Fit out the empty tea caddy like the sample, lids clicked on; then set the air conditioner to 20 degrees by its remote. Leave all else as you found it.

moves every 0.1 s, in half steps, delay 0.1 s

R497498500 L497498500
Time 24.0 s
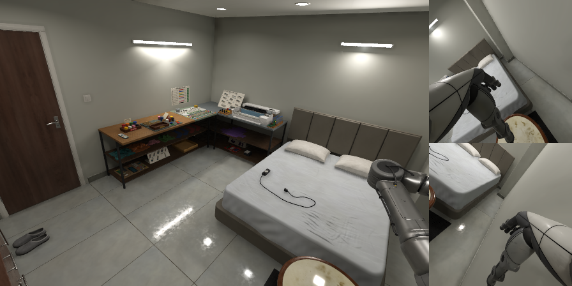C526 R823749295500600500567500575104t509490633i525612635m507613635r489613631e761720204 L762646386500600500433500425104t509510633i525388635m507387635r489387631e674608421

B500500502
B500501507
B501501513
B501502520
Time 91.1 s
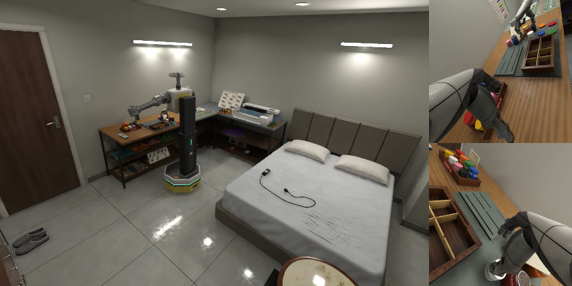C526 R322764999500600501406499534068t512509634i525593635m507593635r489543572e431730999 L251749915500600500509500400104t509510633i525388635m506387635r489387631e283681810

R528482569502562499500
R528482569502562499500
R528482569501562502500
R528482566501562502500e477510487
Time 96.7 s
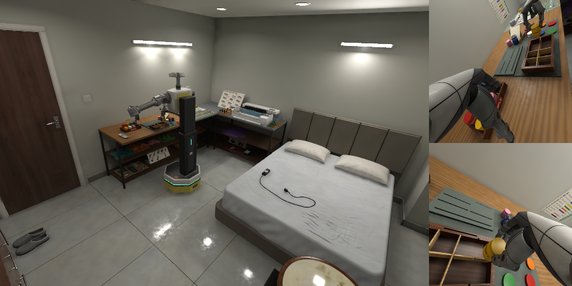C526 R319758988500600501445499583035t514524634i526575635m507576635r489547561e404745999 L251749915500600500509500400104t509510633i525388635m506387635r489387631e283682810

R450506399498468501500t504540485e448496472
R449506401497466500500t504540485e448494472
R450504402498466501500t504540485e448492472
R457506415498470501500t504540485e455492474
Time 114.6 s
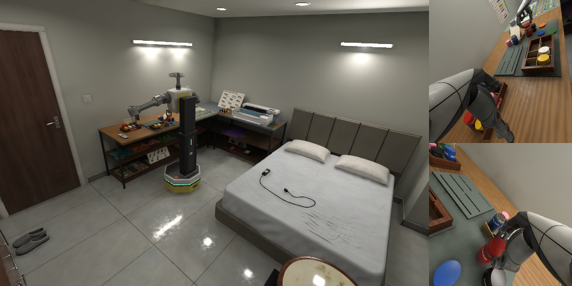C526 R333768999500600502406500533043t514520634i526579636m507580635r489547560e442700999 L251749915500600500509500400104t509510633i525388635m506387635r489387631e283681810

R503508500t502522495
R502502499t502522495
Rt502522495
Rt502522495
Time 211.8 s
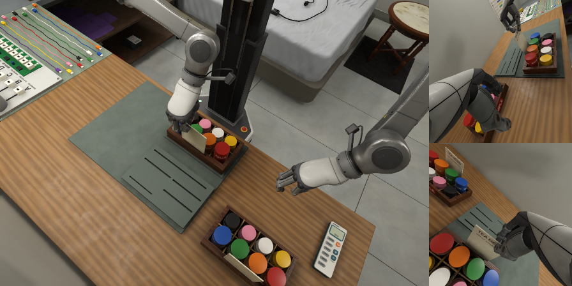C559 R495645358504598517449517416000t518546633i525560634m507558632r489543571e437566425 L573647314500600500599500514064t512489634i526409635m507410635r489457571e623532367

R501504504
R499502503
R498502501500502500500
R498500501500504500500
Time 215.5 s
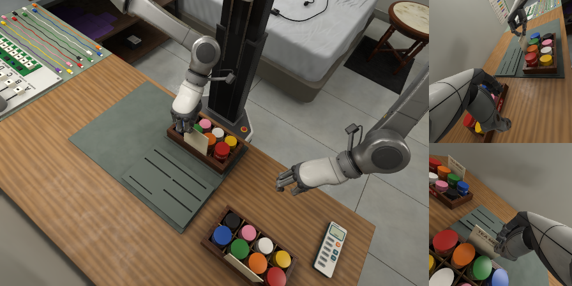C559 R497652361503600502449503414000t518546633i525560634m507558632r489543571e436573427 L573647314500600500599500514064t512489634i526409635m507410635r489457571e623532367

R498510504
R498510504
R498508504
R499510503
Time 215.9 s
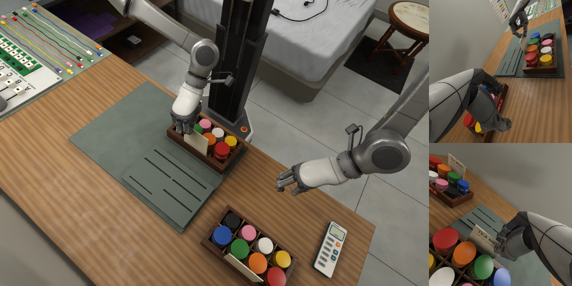C559 R497654361504600501449503414000t518546633i525560634m507558632r489543571e436575428 L573647314500600500599500514064t512489634i526409635m507410635r489457571e623532367

R499510503
R501510504
R499510506
R499498503
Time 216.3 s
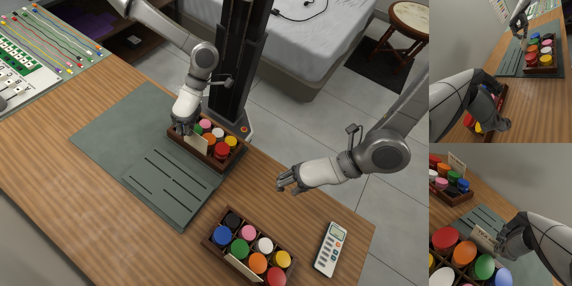C559 R497656361504600501449503414000t518546633i525560634m507558632r489543571e436576428 L573647314500600500599500514064t512489634i526409635m507410635r489457571e623532367

hold
hold
hold
hold
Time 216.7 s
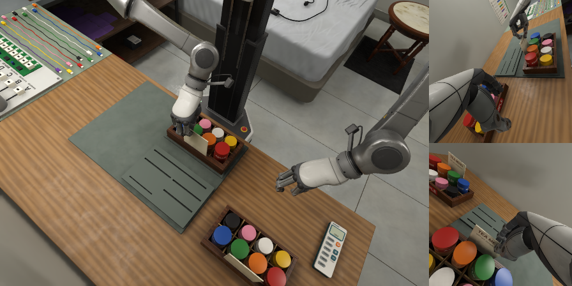C559 R497656360504600501449503414000t518546633i525560634m507558632r489543571e436576428 L573647313500600500599500514064t512489634i526409635m507410635r489457571e623532367

hold
R499498506t503515494i499493497m499494497
R498496504t501504498i500498499m500498499
Rt500499500i500501500m500501500
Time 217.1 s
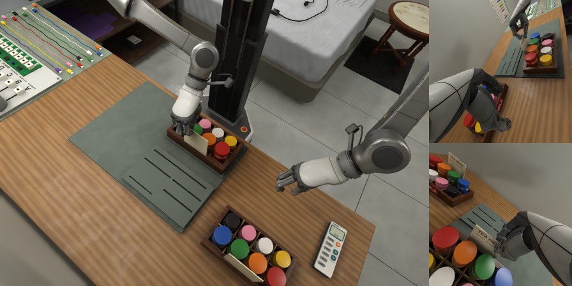C559 R497656361504600501449503414000t518546633i525560634m507559632r489543571e436576428 L573647314500600500599500514064t512489634i526409635m507410635r489457571e623532367

hold
Ri500501500m500501500
Rt500499500i500501500m500501500
Rt500497500i500503500m500503500
Rt498489500i500508501m500509501 Lt500498500i500497500m500499500
Rt498486500i500512501m500512502 Lt503483502i501487499m500490501r500501505
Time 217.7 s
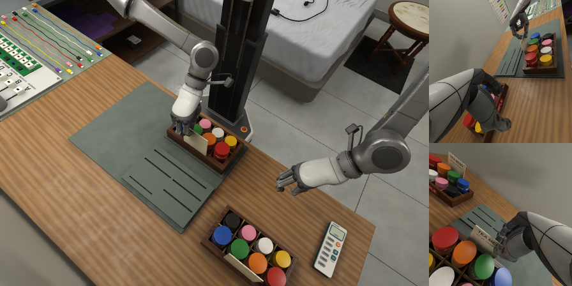C559 R497655361504600501449503414004t517542634i525564634m507562633r489543571e435576428 L573647314500600500599500514064t512489634i526409635m507410635r489457571e623532367

Rt498485501i501513501m500514502 Lt508452497i502464491m500466500r499494532
Rt498488500i501511500m500511501 Lt513429483i503445475m499442488r495452557
Rt499493500 Lt516424464i502456476m498441476r488399536
Ri500502500m499502500 Lt510452472i501474480m498462477r492400504
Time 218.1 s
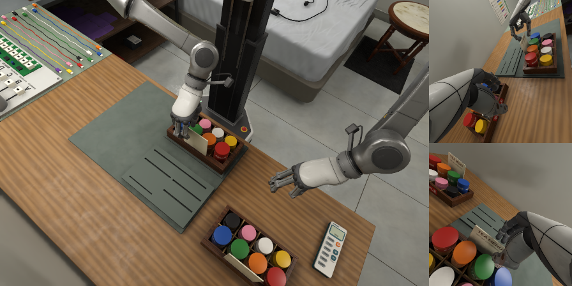C559 R497655361504600501449503414037t514525634i526579635m507578635r489543571e435576428 L573647314500600500599500514055t522433628i528362620m506362631r483434622e623532367

Ri500499500 Li500491491r499435477
Lt502494494i499501501m499499499r502487492
Lt500503499i493522519m499523516r501506504
Lt497520498i490557531m499574521r503545520
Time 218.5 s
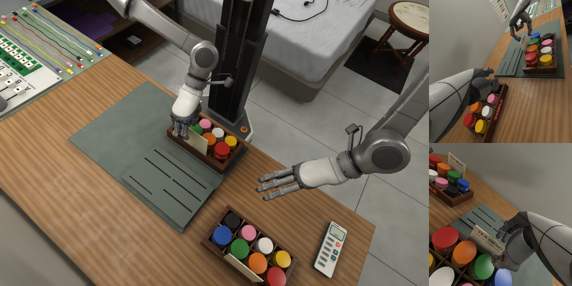C559 R497655361504600501449503414039t514523634i526579635m506579635r489543571e435576428 L573647314500600500599500514038t530398604i528349609m505338614r480351613e623532367

Lt494540491i491584524m501605486r506589498
Lt494546485i497573509m503586456r508592460
Lt496532484m502541453r507557443
Li501519497m501509477
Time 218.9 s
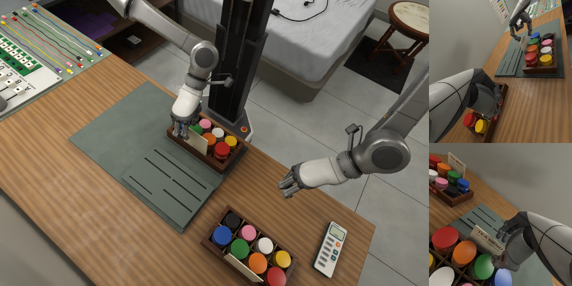C559 R497655361504600501449503414039t514523634i526579635m506579635r489543571e435576428 L573647314500600500599500514000t523442596i518432638m506449598r488451598e623532367

Lt499506496i500505499m500503492
Lt500503498i500506498m500500494r500500496
Lt500503498
Le509516503
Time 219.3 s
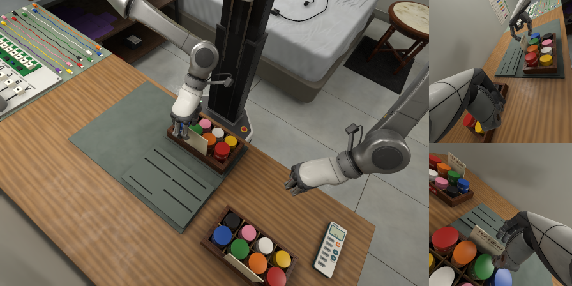C559 R497655361504600501449503414039t514523634i526579635m506579635r489543571e435576428 L573647314500600500599500514000t523451588i518446635m506453582r490456572e623532367

Le520528508
Li500502500e521528510
Le516528506
Li500501500e518528509
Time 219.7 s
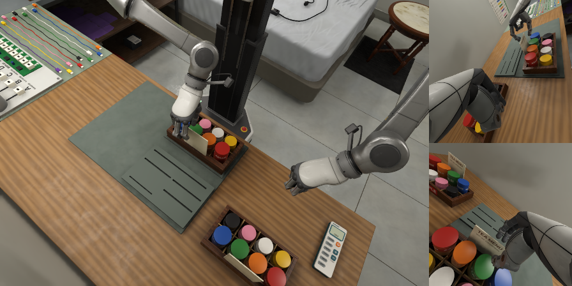C559 R497655361504600501449503414039t514523634i526579635m506579635r489543571e435576428 L573647314500600500599500514000t522452587i519448635m506453581r489456572e628536369

Li500499500e513528505
Le515528507
Le516528509
Li500501500e512526506
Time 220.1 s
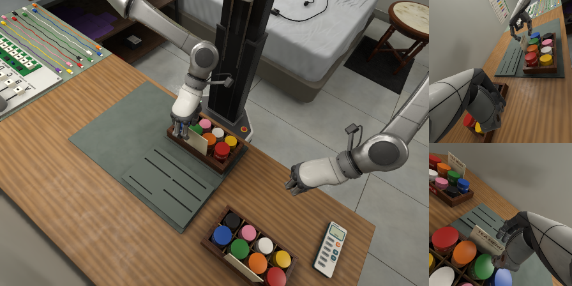C559 R497655361504600501449503414039t514523634i526579635m506579635r489543571e435576428 L573647314500600500599500514000t522453587i519449634m506453581r489456572e632541372

Le512528506
Li500501500e512530506
R499490503 L509504496499488503500i500499500
R501480504 L523512487496474505500e515522511
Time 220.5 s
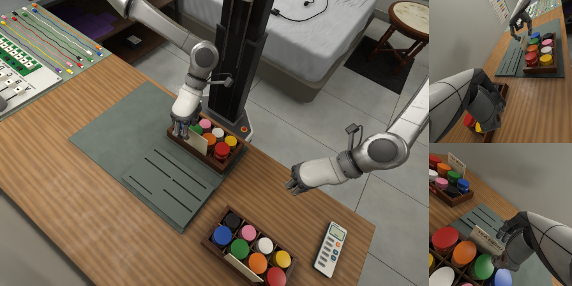C559 R497655361504600501449503414039t514523634i526579635m506579635r489543571e435576428 L573647313500600500599500514000t522453587i519449634m506453581r489456572e635546374

R499466503 L537518477493462507500
R499456503 L548524472490450510500i500498501
R499450503 L554526465490444510500
R498452504e495470496 L555530467490444510500
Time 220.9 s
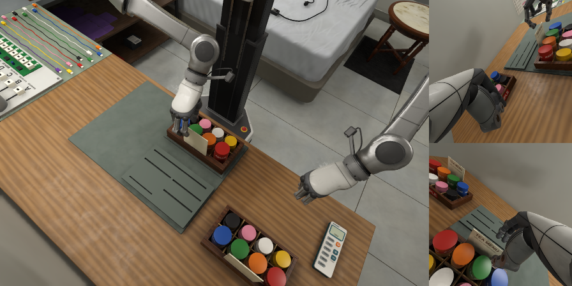C559 R497648361504600501449503414039t514523634i526579635m506579635r489543571e434571428 L581651307494600495590507543000t522453587i519450634m506453581r489456572e640549379

R493460507500498500500e491468497 L552532466488444508500
R485468510 L554532470490442507500
R476476519499496503500 L556530469490442507500
R467478523499496503500 L558528468488442508500
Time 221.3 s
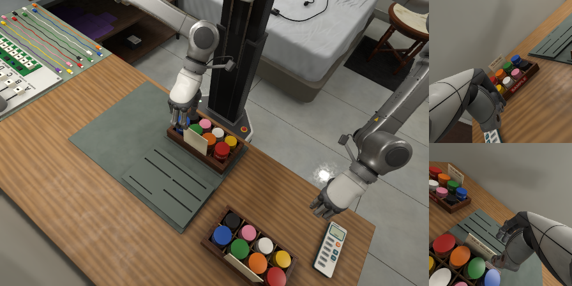C559 R495641362504600501450503414039t514523634i526579635m506579635r489543571e429566428 L592658299491599487566515574000t522453587i519449634m506453581r489456572e649566389

R460484527499494503500 L557528466487442509500
R456486531 L557528466488442508500
R453486530499494503500e457480525 L552530466488442508500
R451486531499494503500 L549532466488442508500
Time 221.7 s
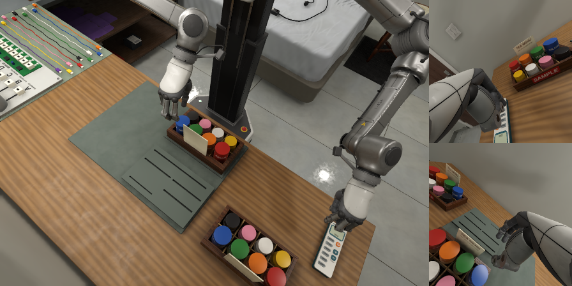C559 R487637367502600500453501412039t514523634i526579635m506579635r489543571e420563433 L604663291492597477530524592000t522453587i519449634m506453581r489456572e649592402

R453486530499494503500 L551532465488442508500
R459488528501494502500 L549530466488442508500
R467488523 L541526472490450507500
R474490518500496500500 L530522477492458506500
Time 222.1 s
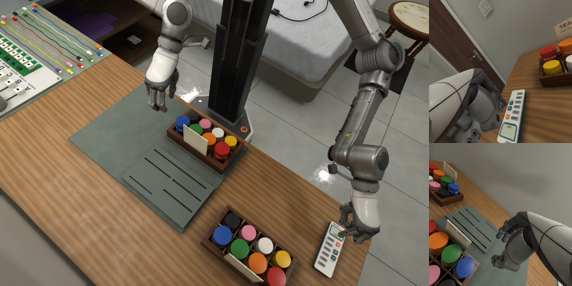C559 R478635372500600500457500410039t514523634i526579635m506579635r489543571e414560438 L614669284496595469494530595000t522453587i519449634m506453581r489456572e640610407

R485494513 L517514486495474503500
hold
R499498503 L497498499499498498500
hold
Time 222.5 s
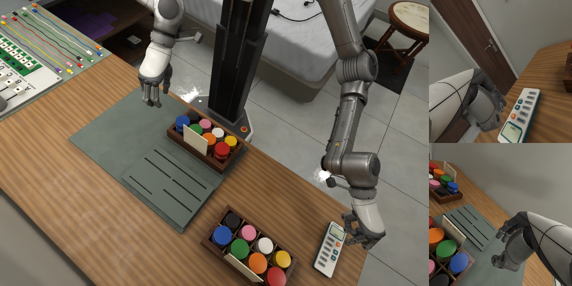C559 R475634375501600500458500409039t514523634i526579635m506579635r489543571e410559441 L619673281499594466474532591000t522453587i519449634m506453581r489456572e631620407

L497498502
L497514502499500498500
L497536502
L497544502
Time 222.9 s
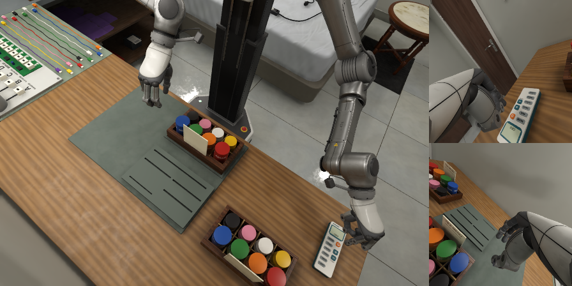C559 R475634374500600500458500409039t514523634i526579635m506579635r489543571e410559441 L619674280500594466474533591000t522453587i519449634m506453581r489456572e630620406

L499540503
L499530503
L499524503
L499514503
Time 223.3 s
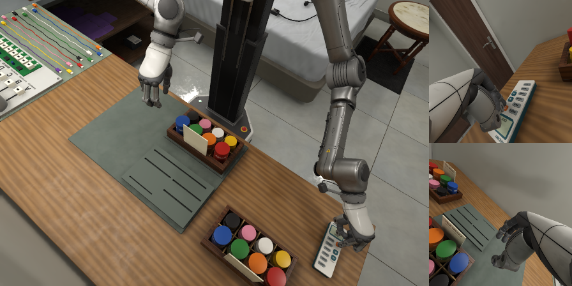C559 R475634374500600500458500409039t514523634i526579635m506579635r489543571e410559441 L619683280500594466475533591000t522453587i519449634m506453581r489456572e623626406

hold
L501496504i499499500
L501486502e508490497
L501484502e509490496
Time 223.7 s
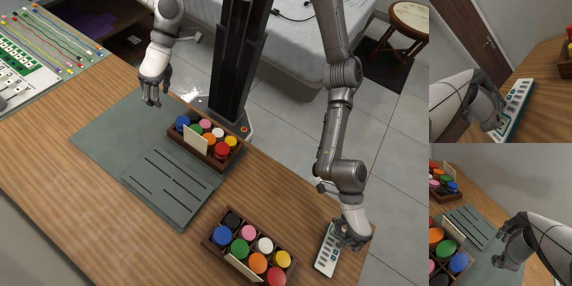C559 R475634374500600500458500409039t514523634i526579635m506579635r489543571e410559441 L618684280500594466475533591000t522453587i519449634m506453581r489456572e624625406

Le504494495
Li500498501
R498496504498500501500
hold
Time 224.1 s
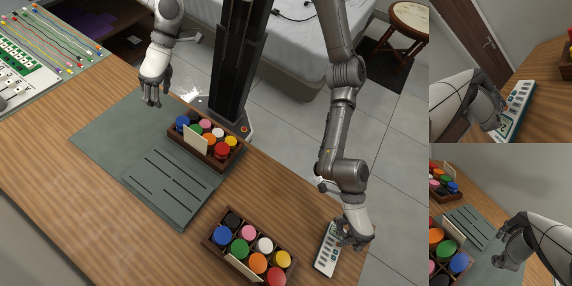C559 R475634374500600500458500409039t514523634i526579635m506579635r489543571e410559441 L619682280500594466474533591000t522453587i519450634m506453581r489456572e625624406

hold
L499496503
hold
hold
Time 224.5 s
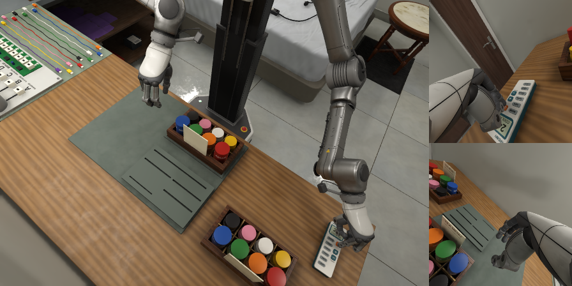C559 R475634374500600500458500409039t514523634i526579635m506579635r489543571e410559441 L619682280500594466474533591000t522453587i519448635m506453581r489456572e625624406

hold
hold
hold
L489492488
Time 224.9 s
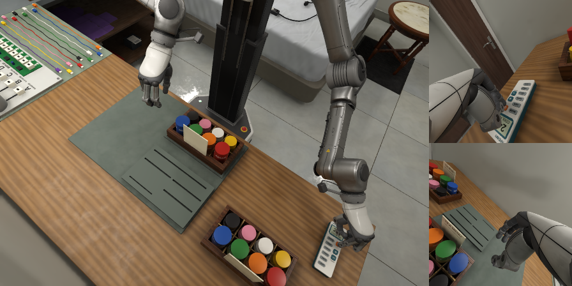C559 R475634374500600500458500409039t514523634i526579635m506579635r489543571e410559441 L619682280500594466474533591000t522453587i519448635m506453581r489456572e625624406

L479488473
L476492468
R499500503 L481496472
L483500475
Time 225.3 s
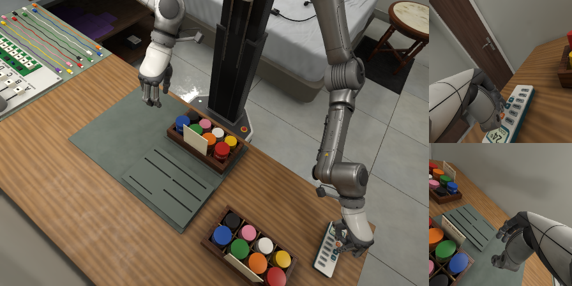C559 R475634374500600500458500409039t514523634i526579635m506579635r489543571e410559441 L615681275500594466474533591000t522453587i519448635m506453581r489456572e620624400

L484504480
L490512490
L496516498
L499512503
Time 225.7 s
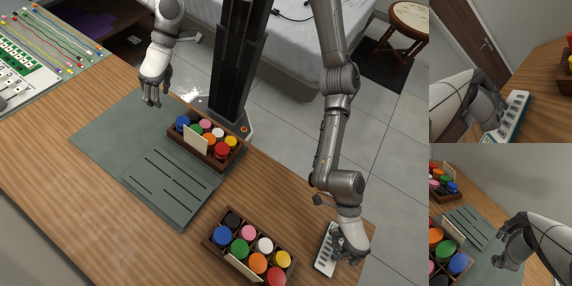C559 R475634374500600500458500409039t514523634i526579635m506579635r489543571e410559441 L613684271500594466475533591000t522453587i519448635m506453581r489456572e615625397

L498504504
L499494503
L501486502
L501494502
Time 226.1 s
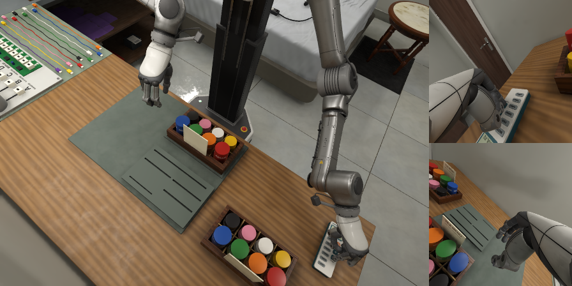C559 R475634374500600500458500409039t514523634i526579635m506579635r489543571e410559441 L612683271500594466474533591000t522453587i519448635m506453581r489456572e616625397

L499508503
L499510506
L499502506
L499494503
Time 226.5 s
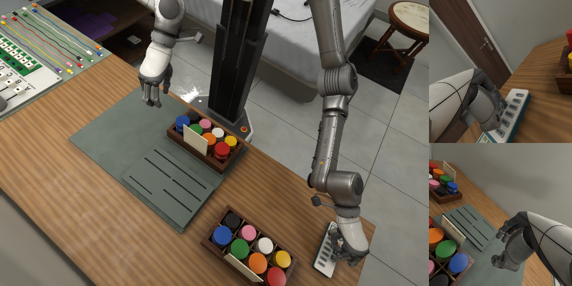C559 R475634375500600499458499409039t514523634i526579635m506579635r489543571e410559441 L612684271500594465475534591000t522453587i519447635m506453581r489456572e615625397

L501486502i500502499
L501494502
L499508503
L498510504i500501500
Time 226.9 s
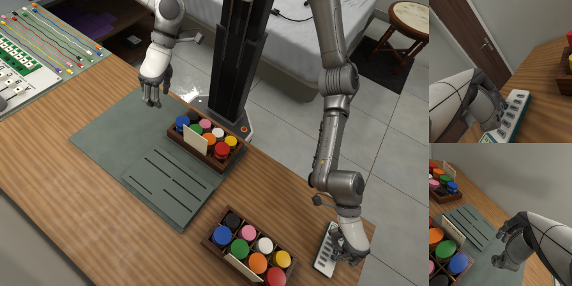C559 R475634374500600500458500409039t514523634i526579635m506579635r489543571e410559441 L613684271500594466474533591000t522453587i519449634m506453581r489456572e615625397

L498504504e494498492
L499494503e503494493
L501488502i500499500e507492495
L499496503i500499500e497498495
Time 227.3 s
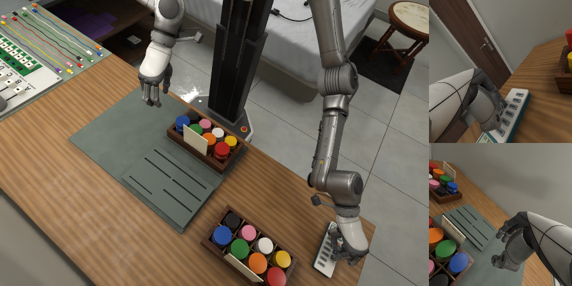C559 R475634374500600500458500409039t514523634i526579635m506579635r489543571e410559441 L612683271500594466474533591000t522453587i519449634m506453581r489456572e616624397

L498508504e488504494
L498508504i500498501
L499502503
L499494503i499498501
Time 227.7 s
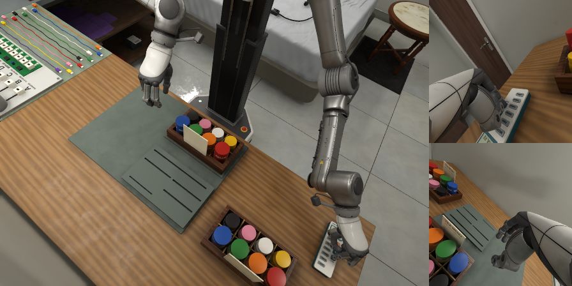C559 R475634375500600499458499409039t514523634i526579635m506579635r489543571e410559441 L612684271500594465475534591000t522453587i519449634m506453581r489456572e615625397

L499486503
L501484502
hold
hold
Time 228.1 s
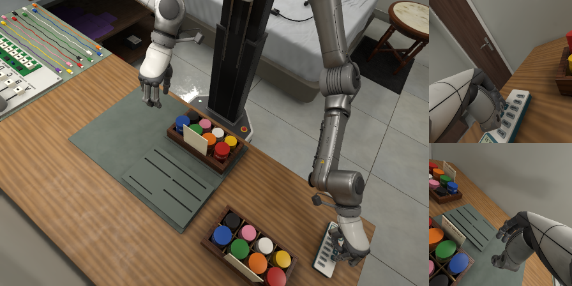C559 R475634374500600500458500409039t514523634i526579635m506579635r489543571e410559441 L612682271500594466475533591000t522453587i518448635m506453581r489456572e617624397

hold
Li500501500
hold
hold
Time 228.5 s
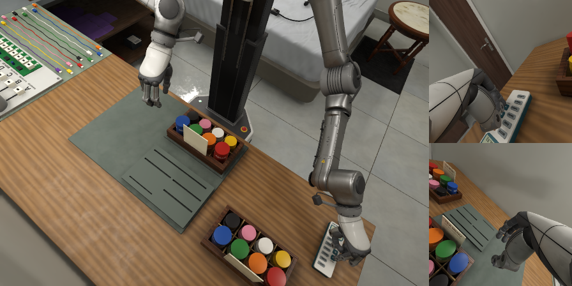C559 R475634374500600500458500409039t514523634i526579635m506579635r489543571e410559441 L612682271500594466475533591000t522453587i518448635m506453581r489456572e617624397

hold
hold
hold
L499468503
